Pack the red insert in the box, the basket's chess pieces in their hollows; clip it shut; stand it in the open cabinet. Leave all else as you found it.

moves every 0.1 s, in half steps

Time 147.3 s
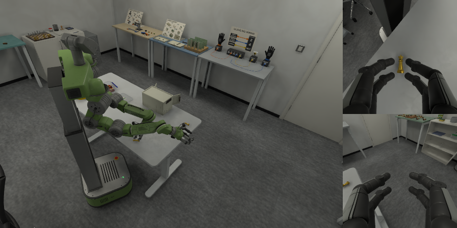C540 R547740485582554518522500402040t518472647i518528646m482528647r482472646e421725485 L447782521460591502505500600023t518519647i518481647m482481647r482519647e403718554

hold
hold
hold
hold
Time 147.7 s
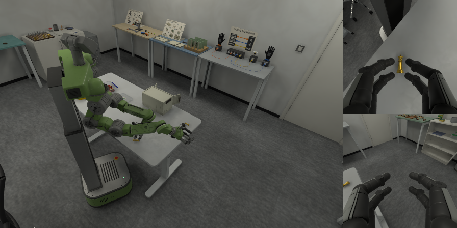C540 R547740485582554519522500402040t518472647i518528646m482528647r482472646e421725485 L447782521460592501505500600023t518519647i518481647m482481647r482519647e403718554

hold
L496500502
hold
L496500502
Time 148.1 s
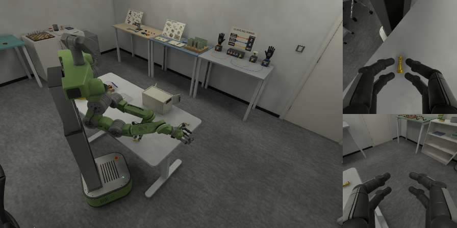C540 R547740485582554518522500402040t518472647i518528646m482528647r482472646e421725485 L447782522460592501505500600023t518519647i518481647m482481647r482519647e403718554

hold
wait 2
L486524504502500501500
L475548504
L472554505
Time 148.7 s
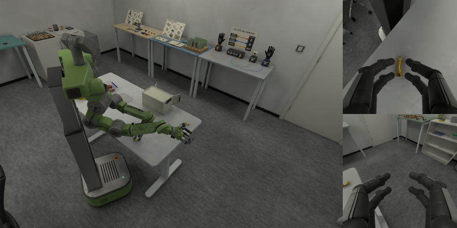C540 R547740485582554519522500402040t518472647i518528646m482528647r482472646e421725485 L445787522459591502505500600023t518519647i518481647m482481647r482519647e401721554

L480536503
L488520500500498500500
hold
hold
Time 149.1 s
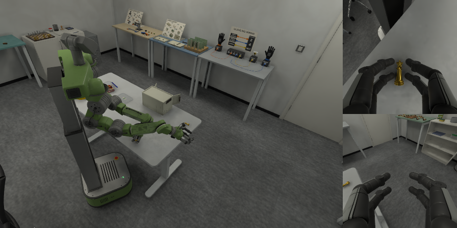C540 R547740485582554518522500402040t518472647i518528646m482528647r482472646e421725485 L443792522459591502504499600023t518519647i518481647m482481646r482519647e400725555

Lt500497500i500503500m500502500r500497500
Lt500495500i500505500m500504500r500495500
Lt500495500i500505500
Lt500495500i500505500m500504500r500495500
Lt500495500i500505500m500504500r500495500
